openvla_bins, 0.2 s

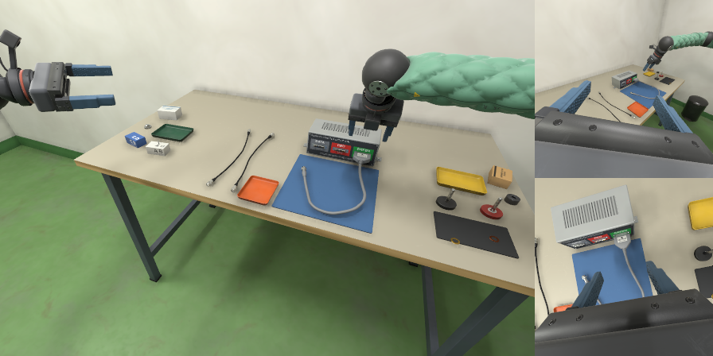R 268 -118 720, 17 42 89, 93 22 -29, 76. L -341 -199 577, 91 -17 39, 38 72 -58, 110. Camera 527, 0 -79 -61

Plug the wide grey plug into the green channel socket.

126 126 122 128 128 129 176 128 128 128 128 128 128 255
